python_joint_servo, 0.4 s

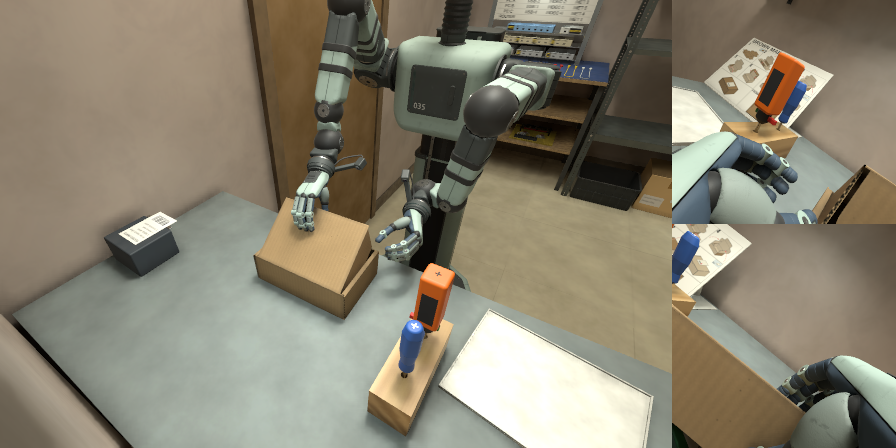R joints 133 -10 4 116 -9 42 11, 562 -83 937, 32 27 -91, 94 3 34, 47, tips 14 8 105, 18 67 106, 4 68 105, -11 69 102. L joints 99 -5 12 113 -64 106 10, 521 68 916, 84 -51 -21, -52 -85 -1, 25, tips 12 -20 104, 17 -59 105, 3 -58 105, -11 -59 102. Torso joints 724. Base. Camera 1032 289 1391, -66 -45 -61, -55 83 -2
right.servo_j([2.322, -0.175, 0.077, 2.018, -0.156, 0.735, 0.190])
right.gripper.move(0.047)
right.move_thumb(0.014, 0.008, 0.105)
right.move_index(0.018, 0.067, 0.106)
right.move_middle(0.004, 0.068, 0.105)
right.move_ring(-0.011, 0.069, 0.102)
left.servo_j([1.736, -0.079, 0.203, 1.979, -1.123, 1.843, 0.176])
left.gripper.move(0.025)
left.move_thumb(0.012, -0.020, 0.104)
left.move_index(0.017, -0.059, 0.105)
left.move_middle(0.003, -0.058, 0.105)
left.move_ring(-0.011, -0.059, 0.102)
torso.move(0.724)
base.move(0.000, 0.000, 0.000)

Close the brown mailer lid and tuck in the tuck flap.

right.servo_j([2.098, -0.178, 0.078, 2.046, -0.166, 1.241, 0.074])
right.gripper.move(0.045)
right.move_thumb(0.012, 0.011, 0.105)
right.move_index(0.018, 0.068, 0.106)
right.move_ring(-0.011, 0.070, 0.102)
left.servo_j([1.890, 0.195, 0.118, 2.182, -1.133, 1.428, -0.044])
left.gripper.move(0.026)
left.move_index(0.018, -0.059, 0.105)
left.move_middle(0.003, -0.058, 0.106)
left.move_ring(-0.011, -0.058, 0.102)
torso.move(0.725)
